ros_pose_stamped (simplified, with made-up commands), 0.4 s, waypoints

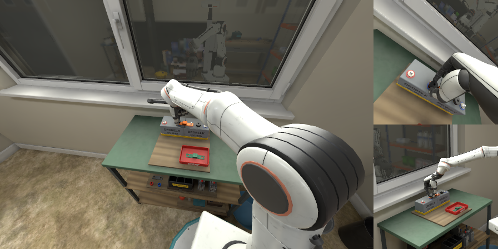R 516 477 140, -1 0 -100, 96 30 -1, 10, tips 21 44 176, 22 89 178, 9 61 99, -13 57 88, -30 56 79. Camera 16 192 644, 66 30 -69, 41 -91 0
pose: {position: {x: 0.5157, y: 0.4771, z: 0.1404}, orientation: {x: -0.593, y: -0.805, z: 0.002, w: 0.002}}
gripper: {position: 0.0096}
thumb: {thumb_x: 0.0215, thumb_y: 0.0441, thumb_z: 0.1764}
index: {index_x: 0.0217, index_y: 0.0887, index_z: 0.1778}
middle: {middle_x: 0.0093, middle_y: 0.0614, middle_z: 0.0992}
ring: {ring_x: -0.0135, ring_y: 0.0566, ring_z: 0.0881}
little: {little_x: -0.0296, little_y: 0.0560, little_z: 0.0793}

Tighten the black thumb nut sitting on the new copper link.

pose: {position: {x: 0.5156, y: 0.4771, z: 0.1405}, orientation: {x: -0.594, y: -0.805, z: 0.002, w: 0.002}}
gripper: {position: 0.0123}
thumb: {thumb_x: 0.0061, thumb_y: 0.0444, thumb_z: 0.1763}
index: {index_x: 0.0364, index_y: 0.0886, index_z: 0.1777}
middle: {middle_x: 0.0083, middle_y: 0.0625, middle_z: 0.1095}
ring: {ring_x: -0.0135, ring_y: 0.0565, ring_z: 0.0965}
little: {little_x: -0.0299, little_y: 0.0551, little_z: 0.0872}
